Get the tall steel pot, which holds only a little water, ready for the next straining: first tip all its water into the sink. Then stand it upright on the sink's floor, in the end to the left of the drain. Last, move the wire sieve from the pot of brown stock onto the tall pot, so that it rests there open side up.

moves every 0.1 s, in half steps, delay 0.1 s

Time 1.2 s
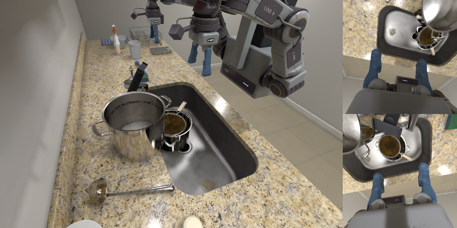C541 R480562459500600500466500594072e542526484 L519551360500600500465500594072e580526381

hold
R500494500 L500494500
R500480500e500482500 L500480500e500482500
R500462500e500464500 L500462500e500464500
R500446500e498450499 L500446500e498450499
R500438500e498448499 L500438500e496450499
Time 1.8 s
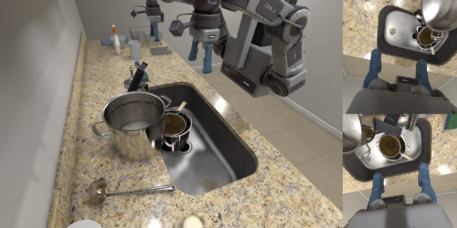C541 R480559459500600500466500594072e542524484 L519548360500600500465500594072e580524381

R500442500e498448499 L500442500e496450499
R500450500e500448500 L500450500e500448500
R500466500e502450501 L500466500e506448502
hold
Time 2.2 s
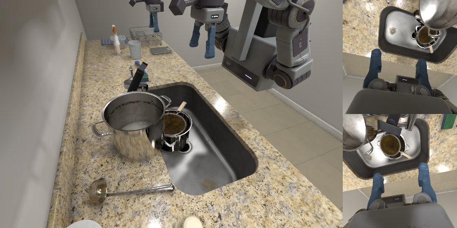C541 R480548459500600500466500594072e542513484 L519538360500600500465500594072e580513381

hold
hold
hold
hold
B506506500
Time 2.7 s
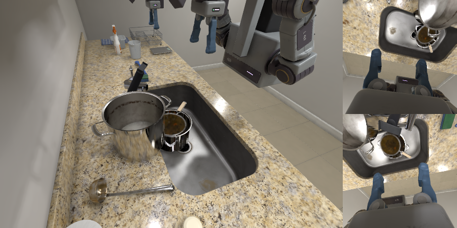C541 R480547459500600500466500594072e542511484 L519536360500600500465500594072e580511381

B516517500
B525527500
B528530500
B523524500
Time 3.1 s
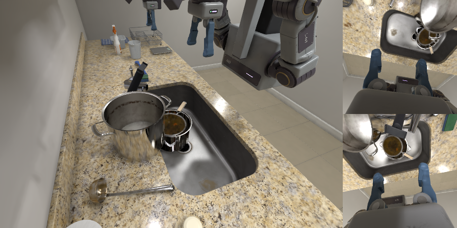C541 R476547449500600500466500594072e537511472 L515536350500600500465500594072e575511369

B512513500
hold
hold
hold
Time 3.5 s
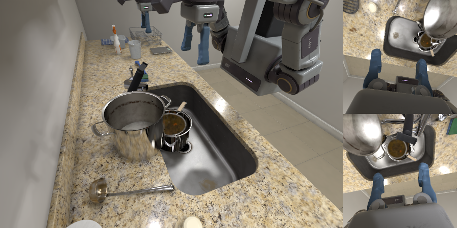C541 R473547443500600500466500594072e536511468 L512536344500600500465500594072e574511365

hold
hold
R492516490498498506497 L487520505499502504500
R485536480495494511492 L472544512496506509493
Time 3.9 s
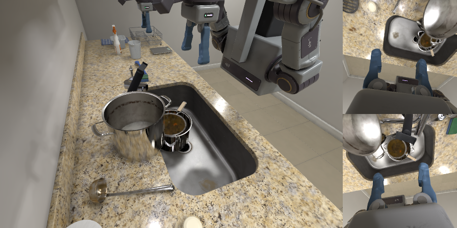C541 R473548443499600500465500594072e536511468 L512537344500600500465500594072e574511365

R477562467493492517500 L454572521493508517500
R469576457490490522490 L440592527491510523488
R466586450489488526500 L432604531492512526500
R464590446488486528495 L430608532492514529494
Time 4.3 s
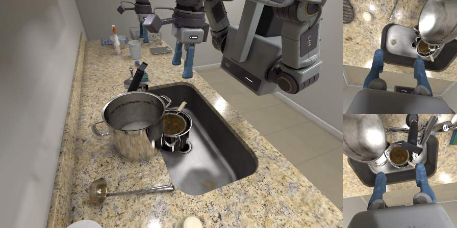C541 R469558437490599496461500592059e536511467 L504549347491599496469501595060e574510367

R463592448488486528500 L430608532492514529500
R463592448486488527496 L430608532494512530496
R464592451485488526500 L428608533495512528500
R465592452486490524496 L431610530496512527496
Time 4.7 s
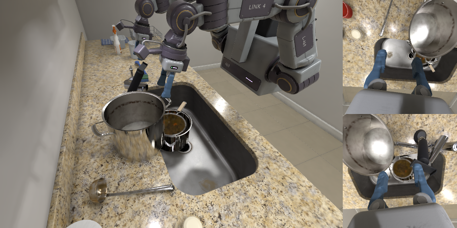C541 R462573429476596488454500589051e535513464 L492567353475597494477500597052e572512370

R463594455489490519500 L431612526496510524500
R462594459491492516500 L433614519495508521497
R462596464492494512500 L435614513496506517500
R464594468493496510497 L441612508498506513500
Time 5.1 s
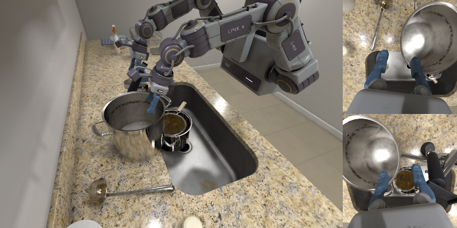C541 R456589421467592481450500586047e529518461 L481586357463592493482500598045e564518371

R468578476 L453594501
R478558482 L467572499
R487534491 L480542498
hold
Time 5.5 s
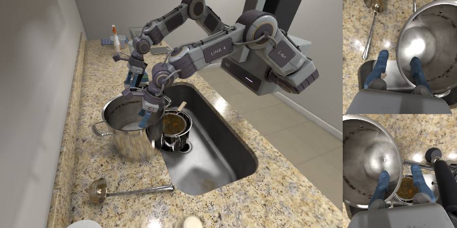C541 R451602417464591478449500586044e522527457 L473602357459591493484500599045e555528370

hold
hold
hold
R493516495 L493516500
R484536491 L482536498
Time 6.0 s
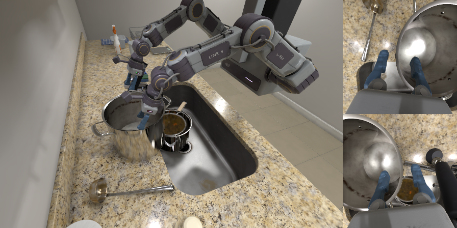C541 R450603417464591478449500586044e521529456 L472603357458591493484500599045e553530370

R476560486 L472560495
R469574481500500500484 L466574493500500500483
R471572482 L466572493
R476562486500500500460 L472562495499500502460
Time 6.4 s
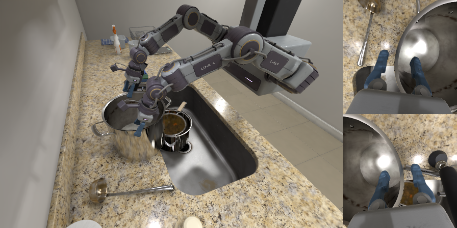C541 R446613414464591478448500586044e517536454 L468613356459591494485500599044e549538369

R484540491502500501460 L481540496499500502460
R492522494502500501464 L489522498499500502465
R495508497
hold
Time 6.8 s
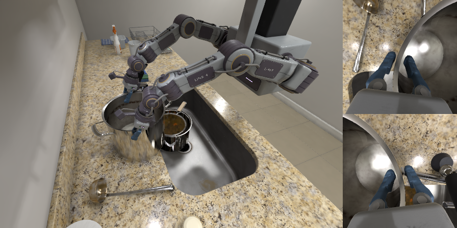C541 R444620413464591479448500586010e514545452 L464620356458591493485500599008e546547368

L500502500
R499498502499500502500 L501498503
R499486502498500506500 L499488502497500505500
R499472502500500514500 L499474502493500510500
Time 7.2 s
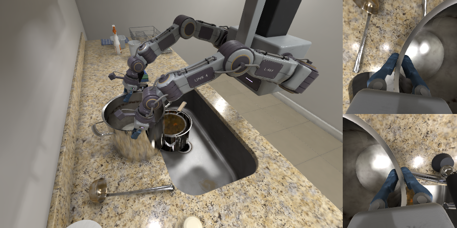C541 R444620413463591478448500586002e514545452 L464620356458590493485501599003e546547368

R496446502499500526500 L497448501485498519500
R493424500499500533500 L495424497479498527500
R494416501499502533500 L495416497478498529500
R497430501500502529500 L498428496481498524500e524446521
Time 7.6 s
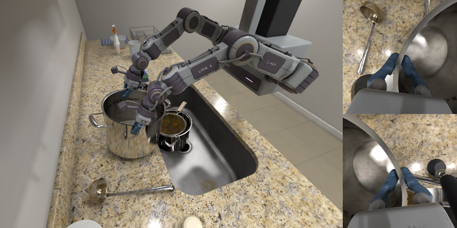C541 R443612413451584478449493586002e518538451 L464612356448584485484507598003e548540372

R500454500 L498452496488498514500e516468509
R499476502500500510500
hold
R497494501 L499492497499498502500
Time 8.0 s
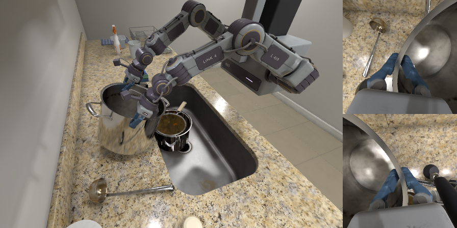C541 R443605413442579478451488586002e523532450 L464605356442579480483513598003e551534374

hold
hold
L497494498
B497503500
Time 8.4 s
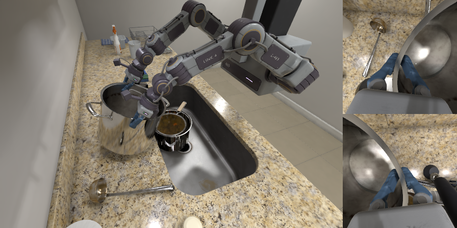C541 R443605413442578478451488586002e523532450 L465605356442579479482513598003e551533374

B490512500
B480524500
B470535500
B465541500
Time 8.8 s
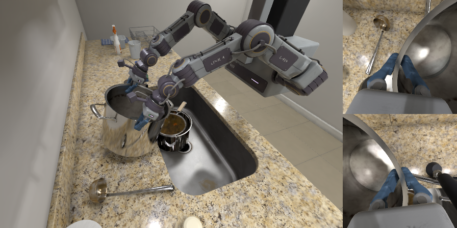C541 R451605409442578478451488586002e528532447 L472605352442578479482513598003e556534371

B464542500
B467539500
B473531500
B483519500
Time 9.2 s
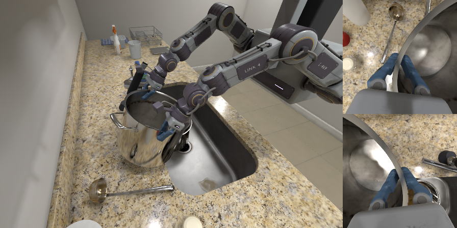C541 R471605397442578478451488586002e548532436 L492606340442579479482513598003e576534360

R493492503502500501500
R492492504
hold
hold
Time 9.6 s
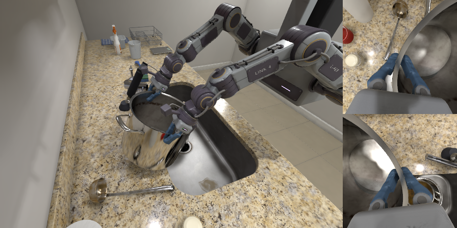C541 R474605396442578479451487586002e554532433 L495605339442579479482513598003e582534357

hold
hold
R498492496500500507500 L498492496495500507500
R499488494497500515500 L497488493491500513500e504492501
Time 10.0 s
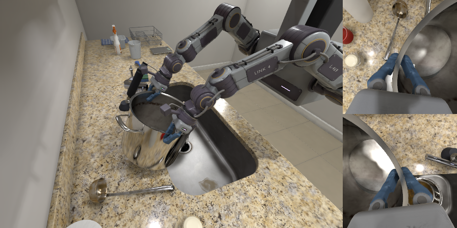C541 R474605396441578479451487586002e554532433 L495605338441578479482513598003e581533357

R497484491495502528500e513492492 L498484489486498524500e505486496
R497480486494502537500e511492495 L497480483480496532500e506488492
R497476483494502544500e504496498 L498478482475494536500e503492492
R497478483494504547500e497504498 L498478479471492538500e499502494
